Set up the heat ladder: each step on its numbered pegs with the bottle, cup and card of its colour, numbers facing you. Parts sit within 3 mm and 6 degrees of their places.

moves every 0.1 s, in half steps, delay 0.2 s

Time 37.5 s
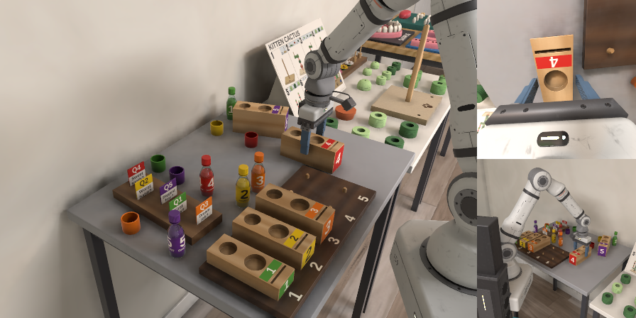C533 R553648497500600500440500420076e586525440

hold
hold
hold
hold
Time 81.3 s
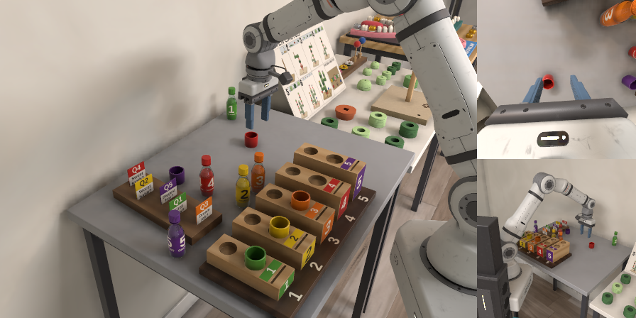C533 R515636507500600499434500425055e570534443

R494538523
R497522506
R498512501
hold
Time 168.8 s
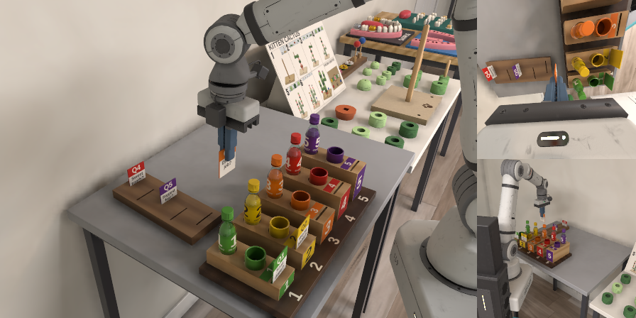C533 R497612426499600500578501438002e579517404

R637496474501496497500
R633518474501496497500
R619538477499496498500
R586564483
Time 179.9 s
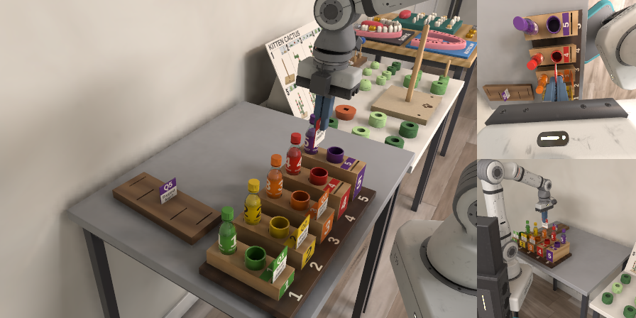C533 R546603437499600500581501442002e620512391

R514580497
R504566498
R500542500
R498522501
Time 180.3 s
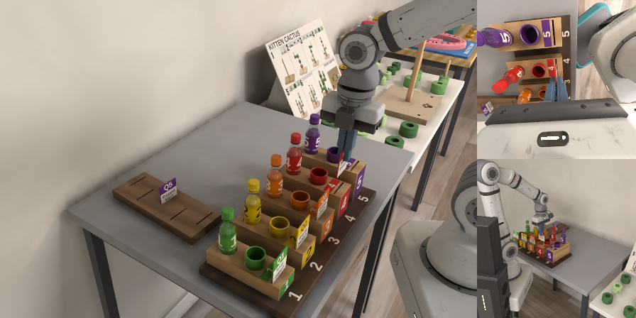C533 R557620435500600500582500443002e621512389

R500510500
R500506500
R500504500
hold
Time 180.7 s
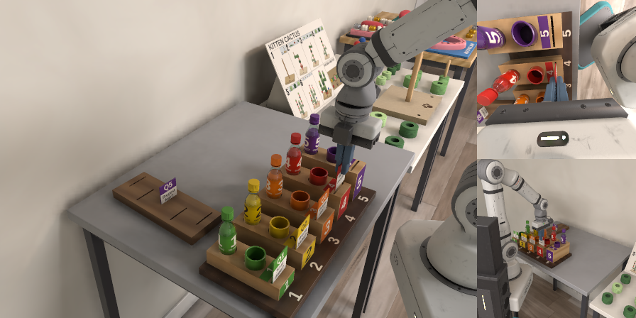C533 R557626434500600500582500443002e617512392

R500500500
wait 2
R500502500
R499504498
R499508498
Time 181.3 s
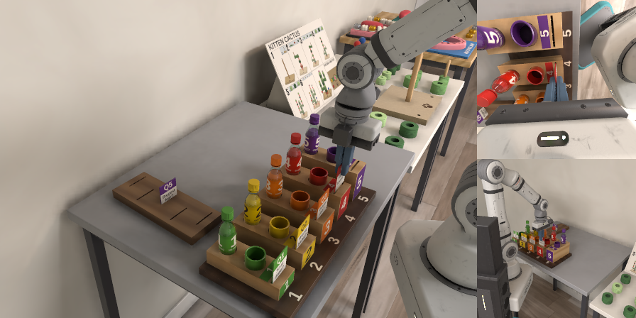C533 R557627435500600500582500443002e617512392

R500508500
R499506503
R500502504
R500502504
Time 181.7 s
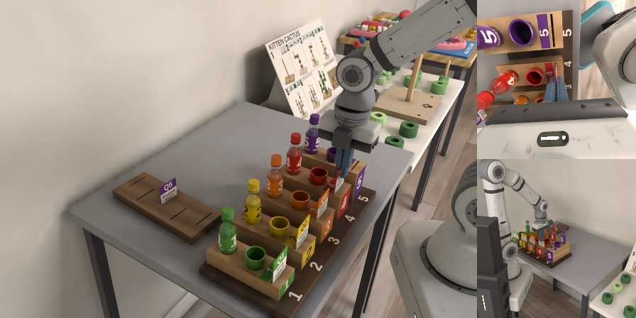C533 R557629434500600500582500443002e616512393

R500502500
R500502500500500500500
hold
hold
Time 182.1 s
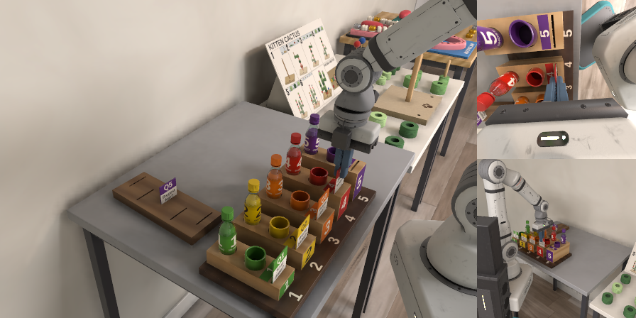C533 R557629435500600500582500443002e615512393

R499504498500498500506
R501508497
R501510497500498500500
R500508500500496500500
R500506500500496500500
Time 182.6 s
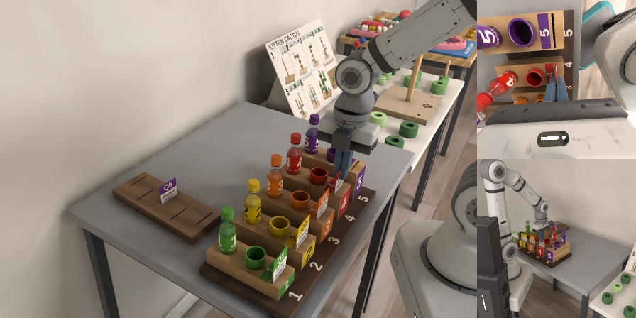C533 R557630435500600500582500443002e614512394

R500504500500496500500
hold
hold
R500500500500498500512
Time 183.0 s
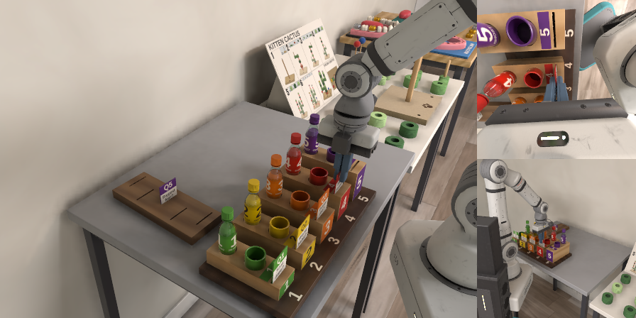C533 R557631435500600500584500445002e613511394

hold
hold
R500500500500500500500
hold
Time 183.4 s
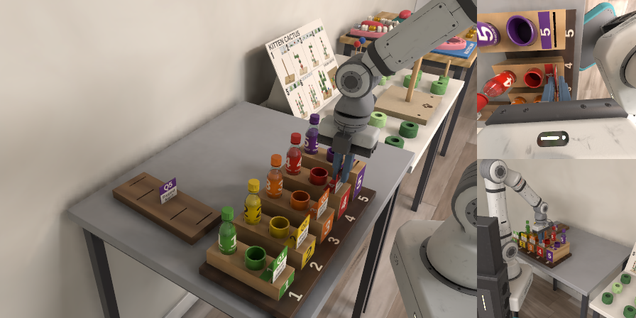C533 R557631435500600500584500446012e613512394

hold
hold
hold
R500486500500500500504
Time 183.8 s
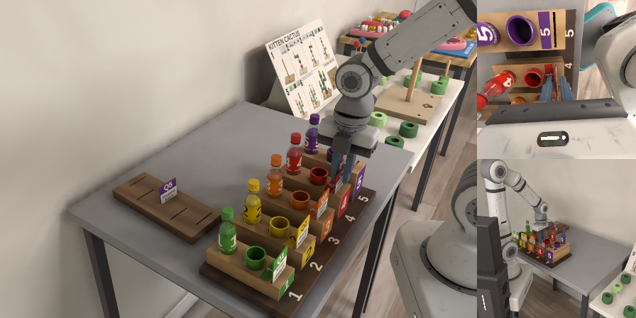C533 R557631434500600500584500446014e613512394

R498470501
R491440500
R479420502
R443424507500502500500
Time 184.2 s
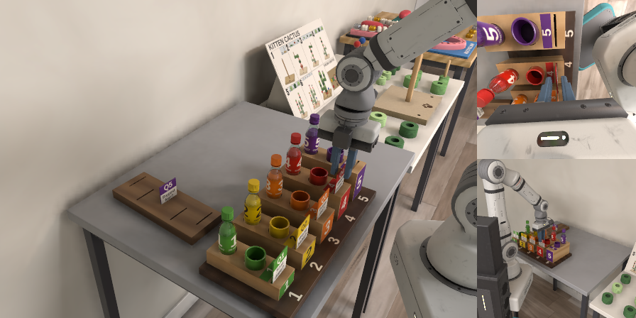C533 R557627435500600500584500446018e615512393

R409444511500504500500
R381472514499504498500
R372490514498504501500
R367500517498504501500
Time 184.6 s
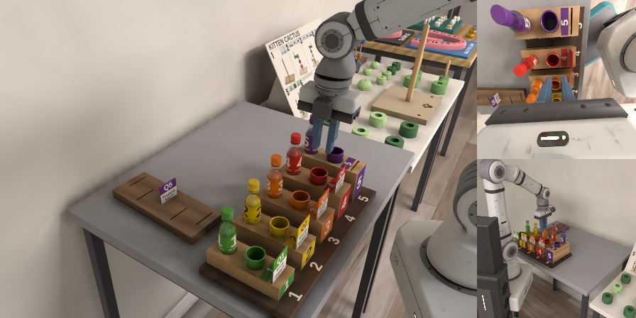C533 R542613436500600501583500445018e615512393

R367504517501504502500
R366512515501504502500
R366520515499506503500
R367536517498506501500
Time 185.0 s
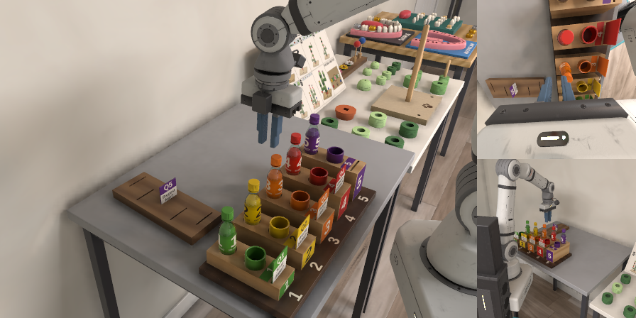C533 R514612439501600500582500442018e593514404

R367550517500504500500
R367562517501504502500
R371568517501504502500
R388570515501504502500
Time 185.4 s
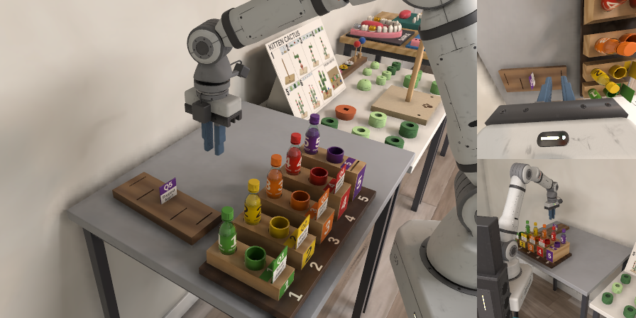C533 R486620442501600500579499439018e568523412

R410566513
R446550508499502503500
R477536503
R495520503
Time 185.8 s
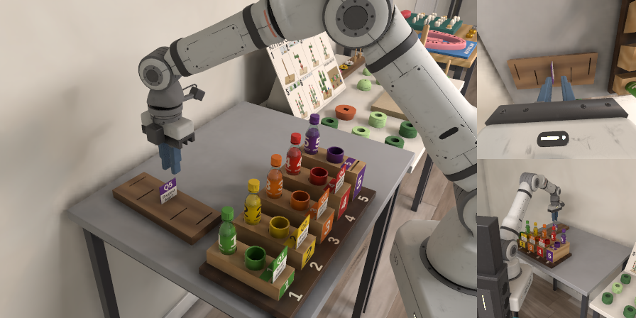C533 R465632445501600500578499438018e546539417

R500512500
hold
hold
hold
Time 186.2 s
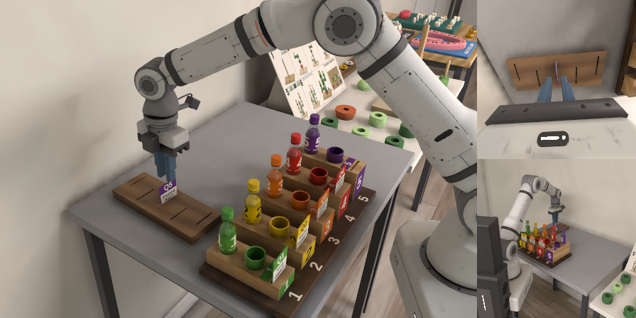C533 R462638445500600500578499437018e543543419

hold
R499504503
R499508503
R501520502
R500532500
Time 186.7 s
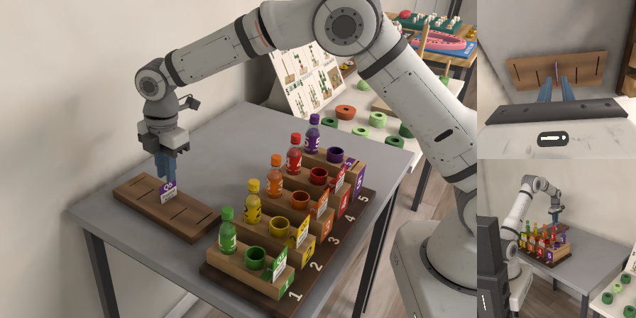C533 R462638445500600500578500437018e543543419

R500538500
R500536500
R500524500
R502514499
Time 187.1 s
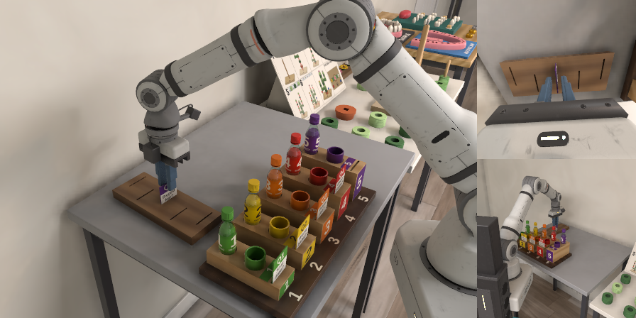C533 R462645445500600500578500437018e541545419

hold
hold
hold
R500498500500500500482
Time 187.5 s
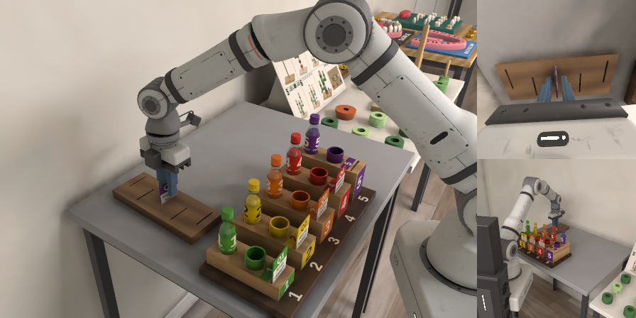C533 R462648445500600500578500437018e540546420

hold
R500500500
hold
hold
hold
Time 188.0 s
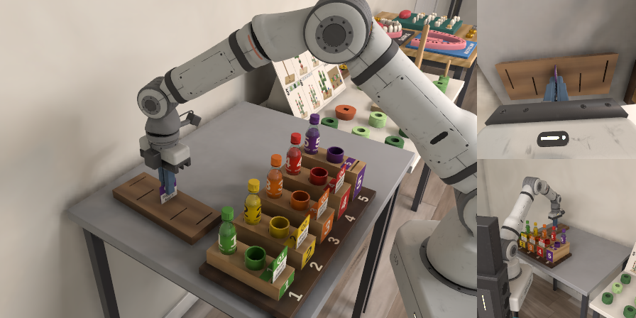C533 R462648445500600500578500437002e540546420

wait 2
R500488500
R501470502
R501438502
R507412501
R528398501
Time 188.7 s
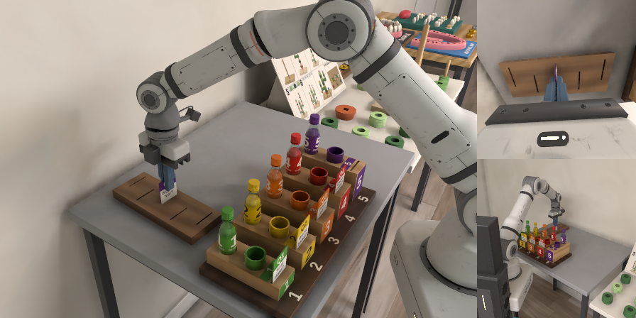C533 R462644445500600500578500437002e541545419

R556392503500498500500
R589390503
R615392505500498500500
R630398507
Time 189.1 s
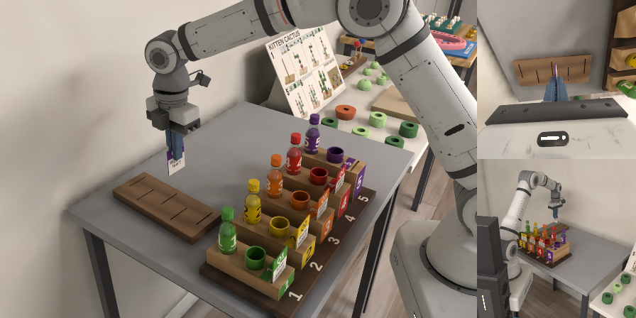C533 R468625446500600500578500438002e550535417

R634410507501498497500
R634440507
R635470509499498498500
R635490509499496498500
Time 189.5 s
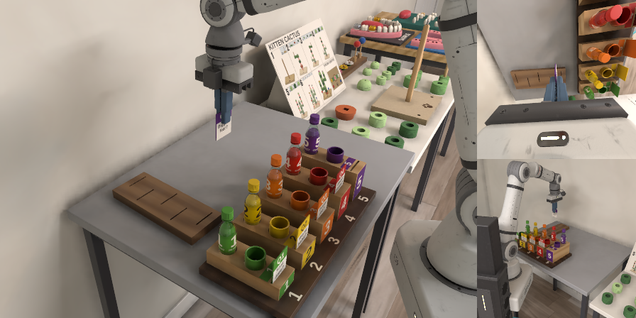C533 R498602448499600500579501439002e576519411

R635498509
R634504507
R636512506501498497500
R637524508
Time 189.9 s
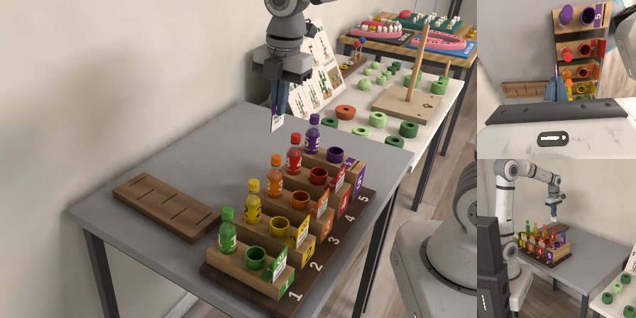C533 R526600449499600500580501440002e598513404

R633538510501498497500
R626552509499498498500
R612562507
R579566504502498499500
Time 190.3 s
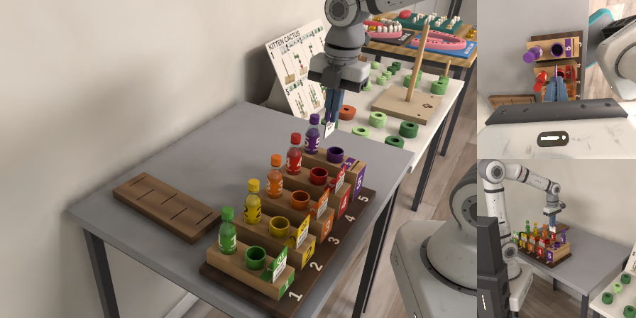C533 R551604451499600500581500441002e615512393

R544564502
R517552502
R504538503
R500522500
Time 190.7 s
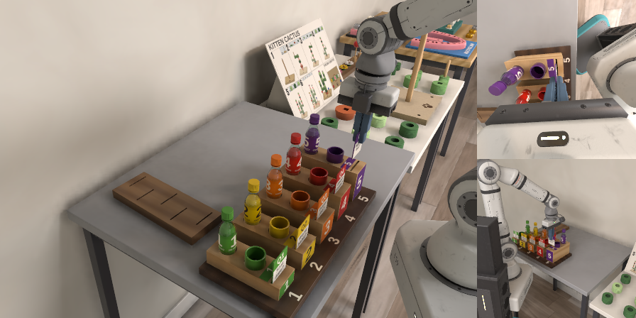C533 R569619452500600500582500442002e617512388

R500510500
R500506500
R500506500
R500504500
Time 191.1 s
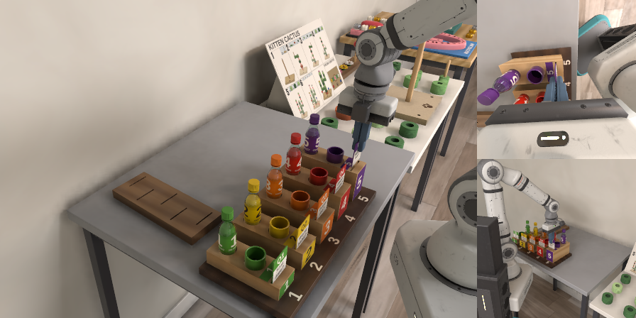C533 R569623452500600500582500442002e615512391

hold
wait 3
R500502500
R500506500
R500508500
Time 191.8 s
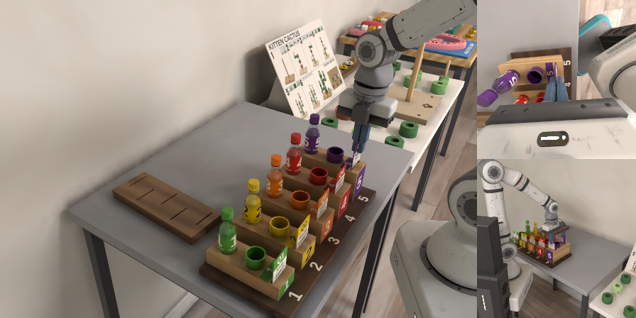C533 R569624452500600500582500442002e615512392

R500508500
R499504503
R500502504
R499502503
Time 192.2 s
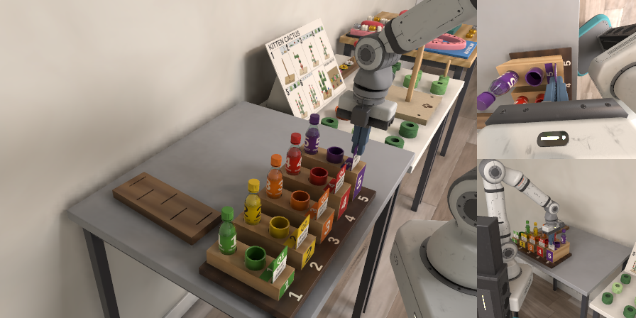C533 R569626452500600500582500442002e614512392

R500502500
R500502500
hold
hold
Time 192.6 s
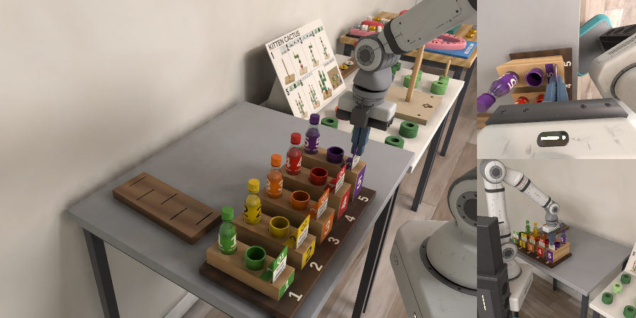C533 R569626452500600500582500442002e613512393

R499504498500500500506
R501508497500498500500
R501508497499496498500
R500508500500496500500
R500506500500496500500
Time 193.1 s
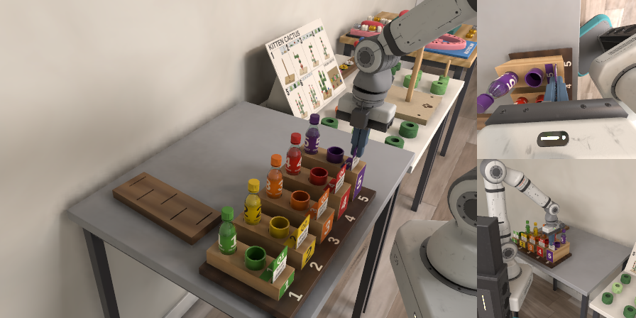C533 R569627452500600500582500443002e613512393

R500504500500496500500
hold
hold
R500502500500500500512
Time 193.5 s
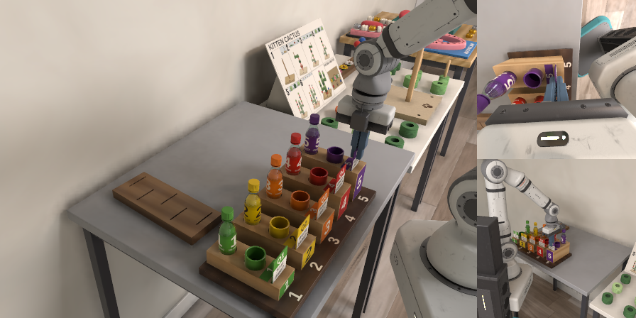C533 R569628452500600500584500445002e613511394

hold
R500500500
hold
hold
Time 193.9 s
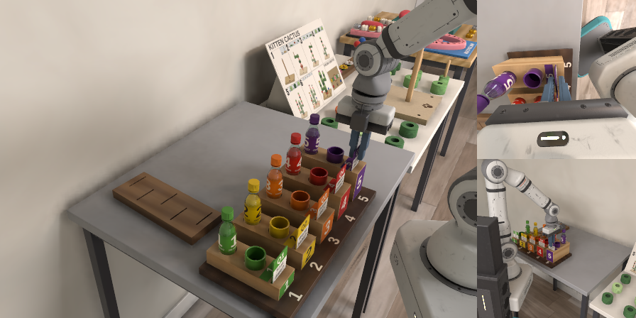C533 R569628452500600500584500445009e612511394

hold
hold
hold
R500488500500500500540
